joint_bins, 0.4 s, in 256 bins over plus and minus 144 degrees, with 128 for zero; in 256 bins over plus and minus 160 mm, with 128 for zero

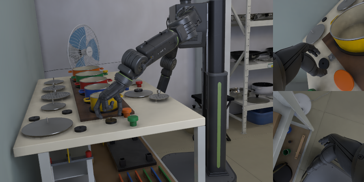R joints 7 21 -55 23 131 -13 25, 276 -276 442, 27 72 -64, 10 -68 -73, 81, tips 13 -10 103, 18 89 104, 3 90 105, -11 90 102, -24 88 86. L joints 61 77 -84 39 127 -39 -39, 452 716 879, 0 0 -100, -97 -26 0, 53, tips 13 -7 104, 20 -72 105, 5 -72 105, -8 -34 56, -18 -33 50. Torso joints 730. Base. Camera 352 1622 1177, 0 -97 -24, -100 1 -6

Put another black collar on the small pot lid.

128 128 128 128 128 128 128 255 128 128 128 128 128 128 128 128 128 128 128 128 128 128 128 126 127 129 126 130 129 126 140 128 122 128 128 133 128 128 133 128 128 128 128 128 128 128 128 128 128 128
